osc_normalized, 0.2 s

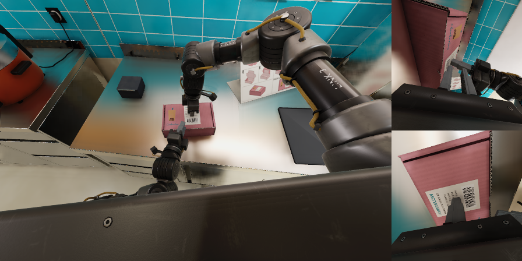R 537 -34 92, 0 5 -100, -100 3 0, 0. L 451 13 118, 92 -31 -23, 24 -1 97, 20. Base. Camera 117 -7 653, 50 -5 -87, -11 -99 0

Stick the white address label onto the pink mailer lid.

[-0.197, 0.008, -0.001, 0.000, 0.000, 0.000, 1.00, 0.000, 0.000, 0.000, 0.000, 0.000, 0.000, 0.63, 0.000, 0.000, 0.000]
